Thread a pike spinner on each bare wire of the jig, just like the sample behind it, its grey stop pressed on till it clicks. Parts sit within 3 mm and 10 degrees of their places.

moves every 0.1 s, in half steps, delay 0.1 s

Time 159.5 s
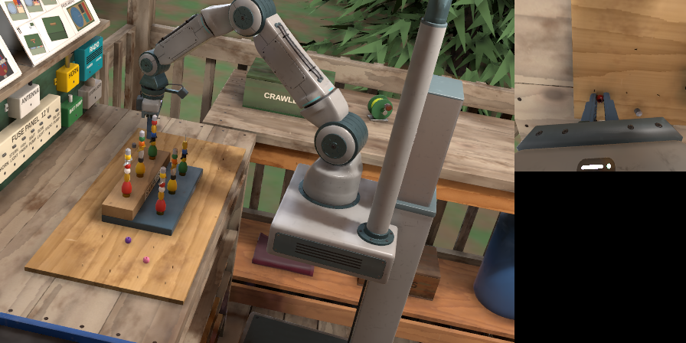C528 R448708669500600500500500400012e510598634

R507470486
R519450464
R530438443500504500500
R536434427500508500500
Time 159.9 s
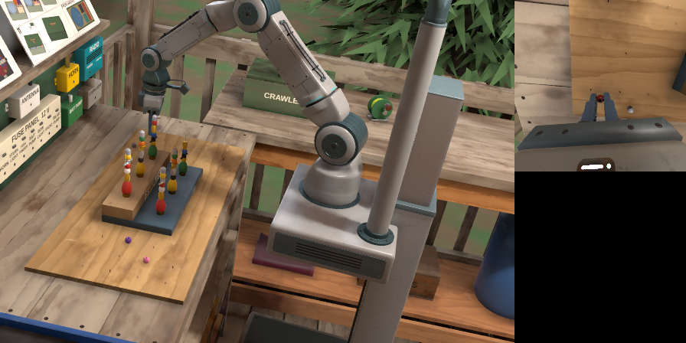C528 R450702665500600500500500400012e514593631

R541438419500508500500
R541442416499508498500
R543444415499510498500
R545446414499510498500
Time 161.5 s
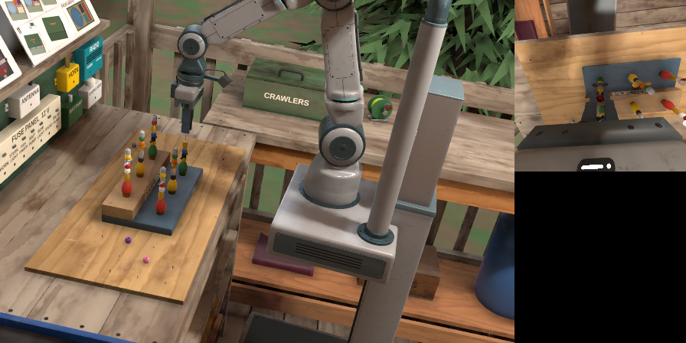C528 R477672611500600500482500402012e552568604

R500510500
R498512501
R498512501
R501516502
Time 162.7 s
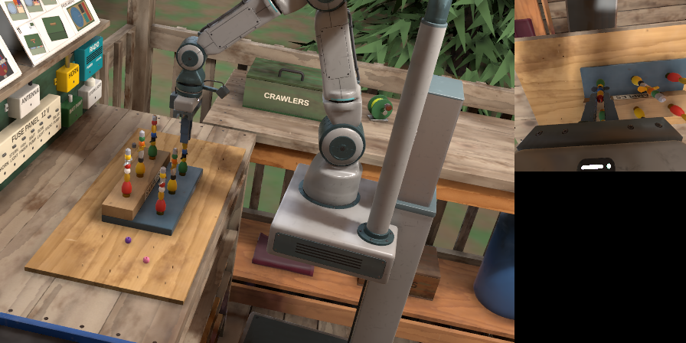C528 R477679611500600500483500402012e548569605

hold
hold
R500498500
R500486500
R498468501
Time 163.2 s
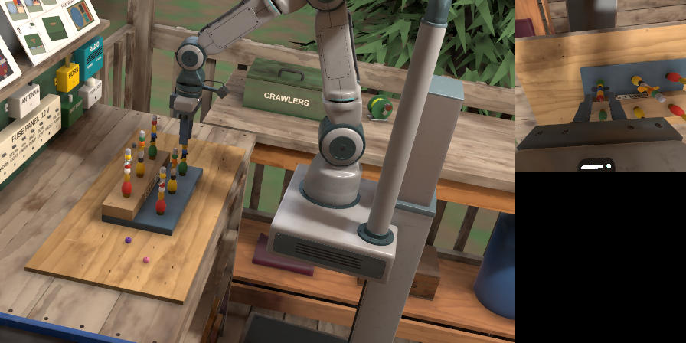C528 R477679611500600500483500402030e548569605

R492442510500500500497
R481428522
R460446542
R441478560
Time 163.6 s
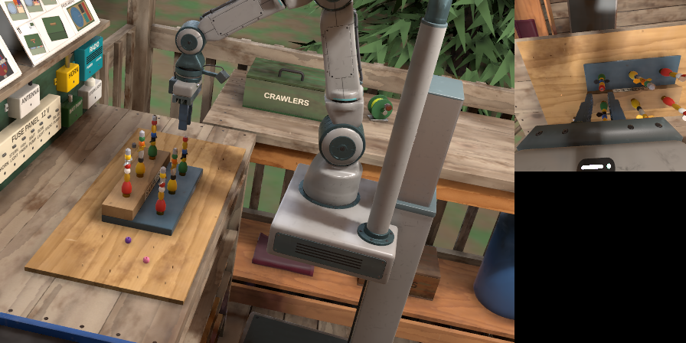C528 R475667613500600500483500402027e552568605

R433516567
R437542564
R442556561
R444562557
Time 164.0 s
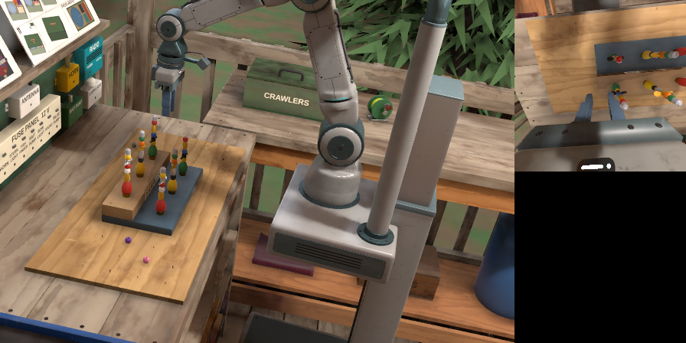C528 R462669626501600500483500402027e539572609

R446568556
R448570552
R450574551
R453574549
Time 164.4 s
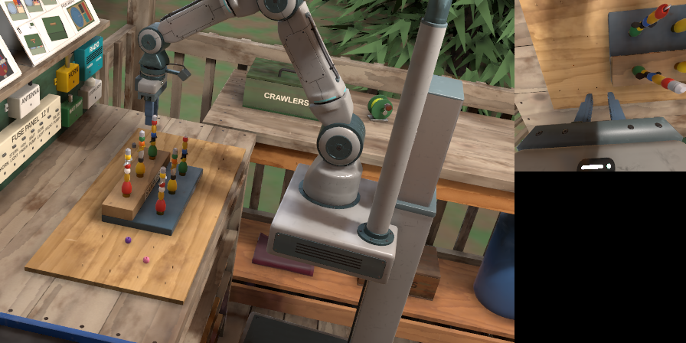C528 R450683639501600500483500402027e523582616

R455572545
R463564538
R476548525
R485530514
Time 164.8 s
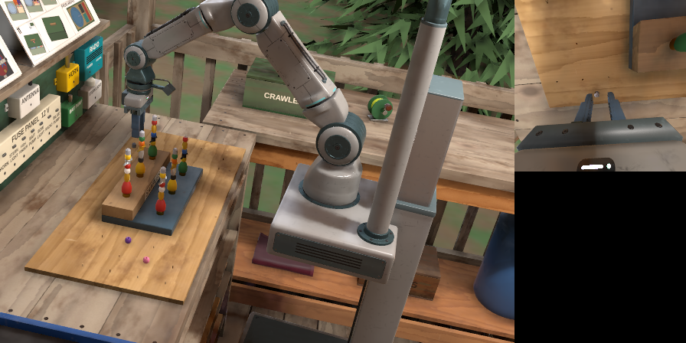C528 R441699649501600500483500402027e510594623

R494512506
R498504501
hold
hold
R502512499
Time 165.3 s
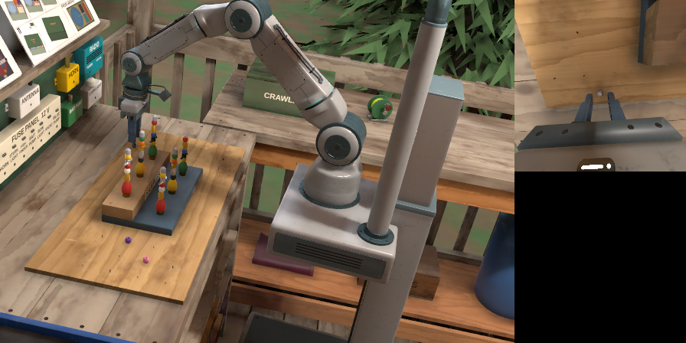C528 R439703651500600500483500402027e507597624

R502524499
R500526500
R500518500
R500512500
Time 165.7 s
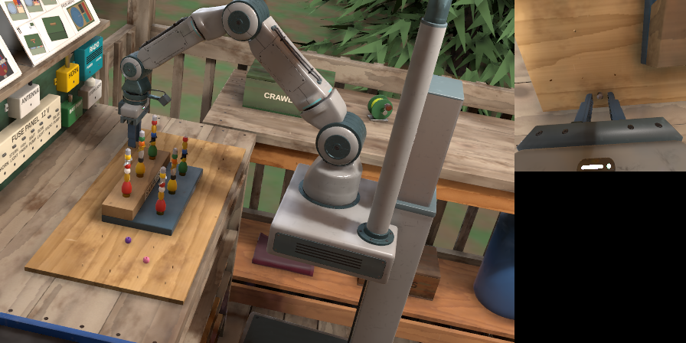C528 R439706651500600500483500402027e506598624

R500506500
R500502500
R500500500500500500473
R500500500
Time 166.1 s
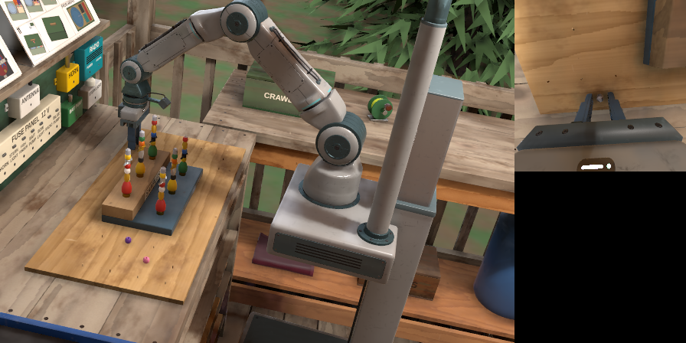C528 R439708651500600500483500402027e506599625

hold
hold
hold
hold
R502486499
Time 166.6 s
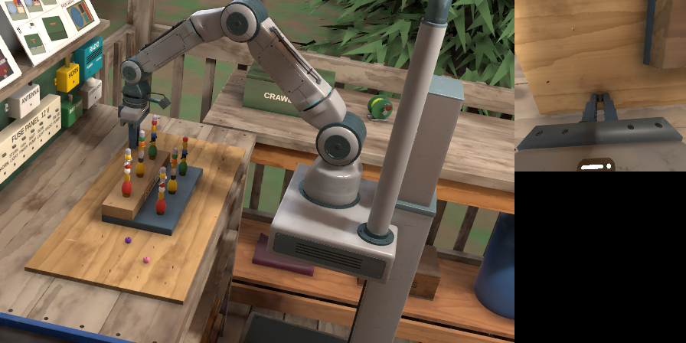C528 R439708651500600500483500402011e506599625

R506470494
R520448480
R533434467
R545430455
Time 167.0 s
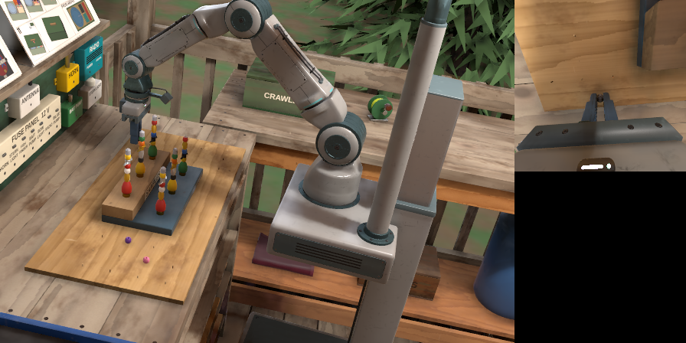C528 R440702649500600500483500402011e509595623

R552436448
R556442443
R559446440
R560450438
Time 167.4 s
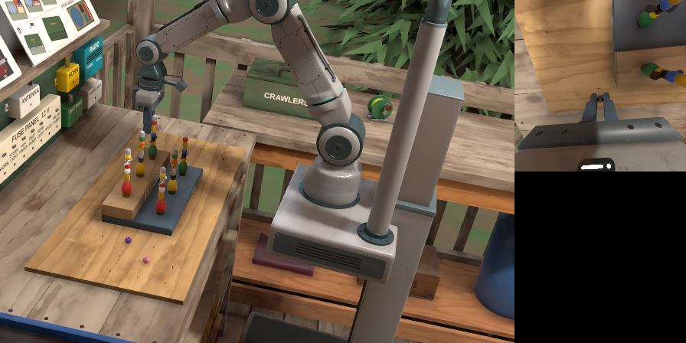C528 R451688638500600500483500402011e522582615

R561454437
R563458436
R563460436
R559464440
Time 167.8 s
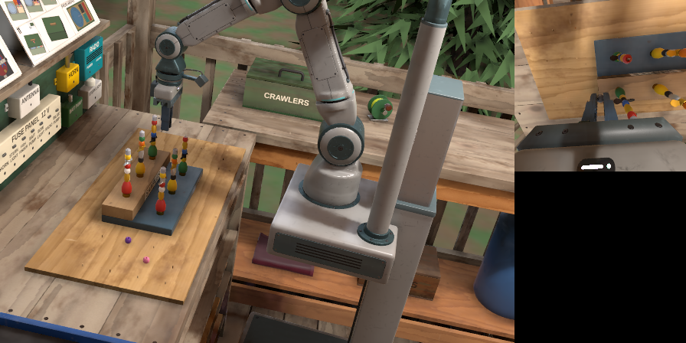C528 R465678624500600500483500402011e538573608

R554472446
R537484462500500500500
R523494476
R510500489
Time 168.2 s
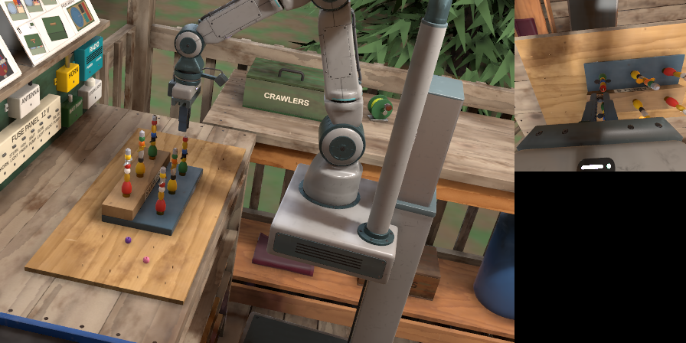C528 R476672612500600500483500402011e551568604

hold
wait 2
R500500500
R500504500
R500508500
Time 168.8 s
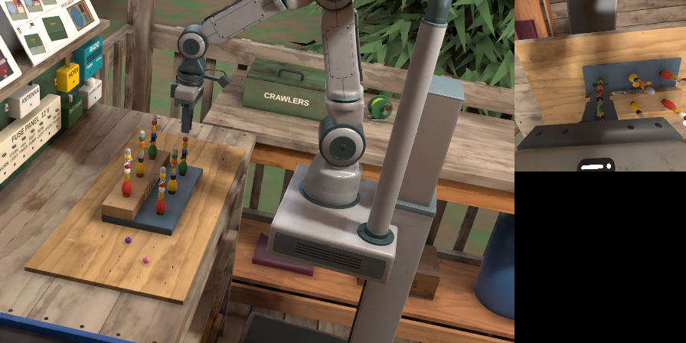C528 R477672611500600500483500402011e552568604

R500510500
R500512500
R500514500
R500516500
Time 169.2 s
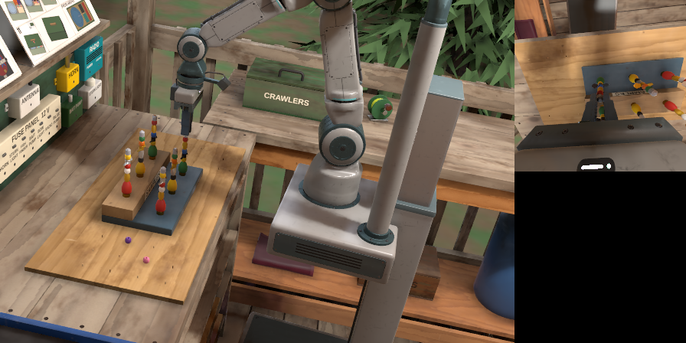C528 R477674611500600500483500402011e551568604

R500516500
R500518500
R500522500
hold
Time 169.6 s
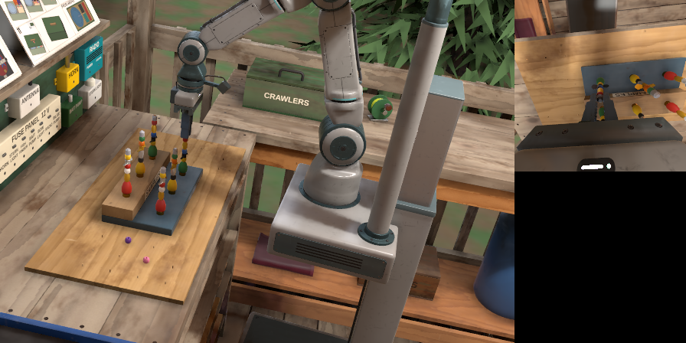C528 R477675611499600500483500402011e550568604

R500514500
R500502500
R500494500
hold
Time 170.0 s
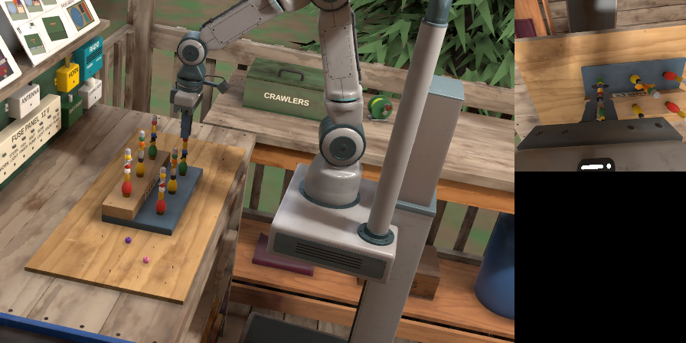C528 R477675611500600500483500402011e550568604

hold
R500494500500500500517
hold
hold
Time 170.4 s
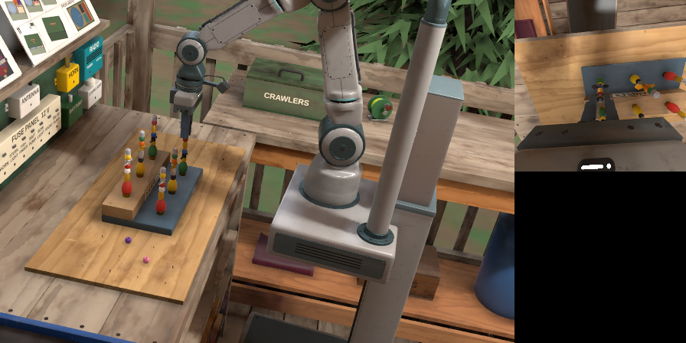C528 R477675611500600500483500402027e550568604

hold
R500498500500500500522
R503488501
R507476500
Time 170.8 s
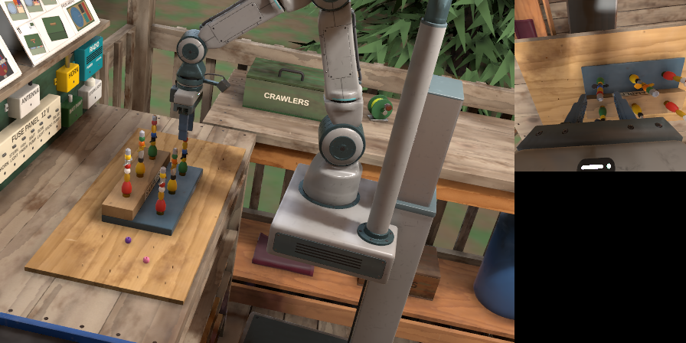C528 R477674611500600500483500402050e551568604

R515454497
R523436495
R530426495
R533426496
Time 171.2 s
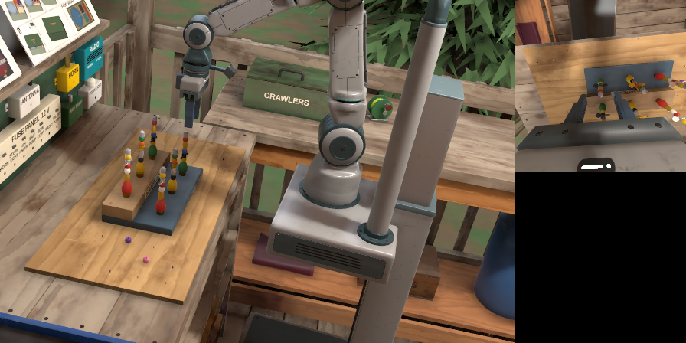C528 R481663610500600500483500402050e558566604

R534432494
R532440494
R524460496
R515480497
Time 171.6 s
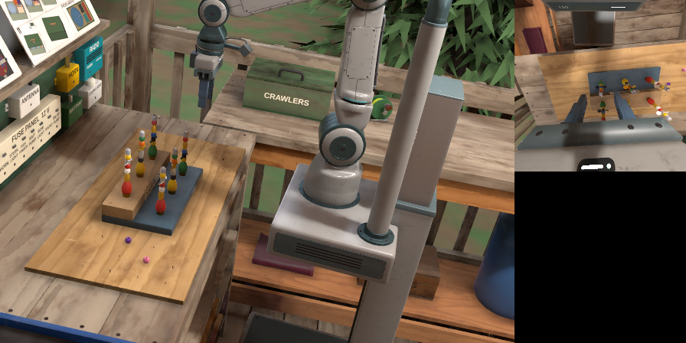C528 R488649609499600500482500402050e571565603

R507492500
hold
R500500500
hold
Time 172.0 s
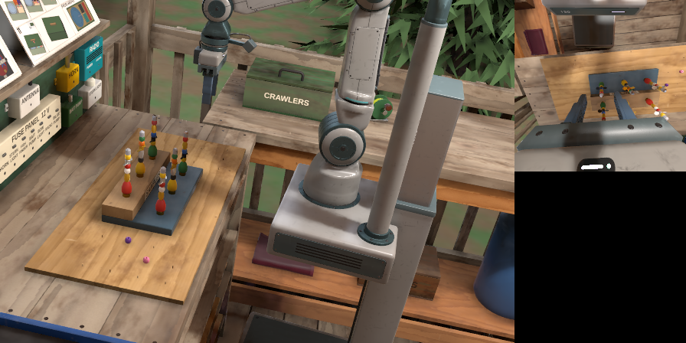C528 R489647609500600500483500402050e574565602

hold
hold
hold
hold
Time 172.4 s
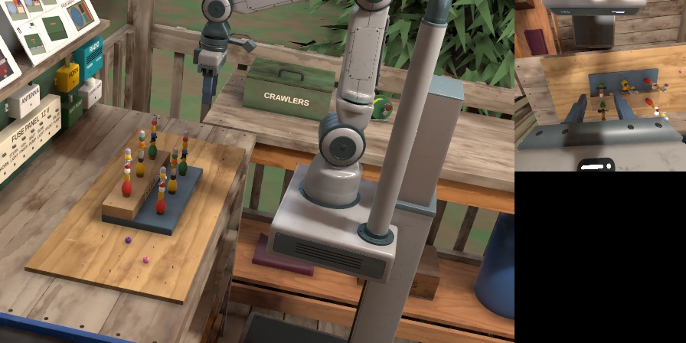C528 R489647609500600500482500402050e574565602

hold
hold
hold
hold
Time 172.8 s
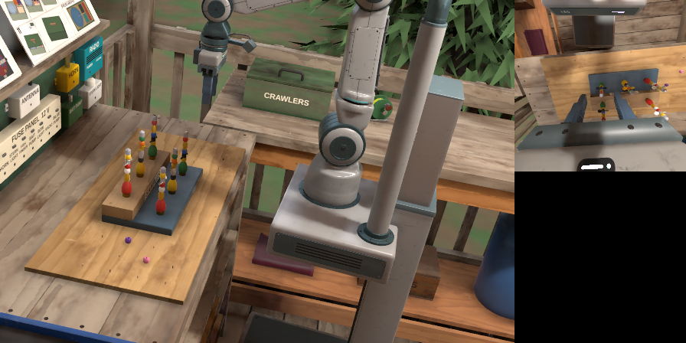C528 R489647609500600500482500402050e574565602

done
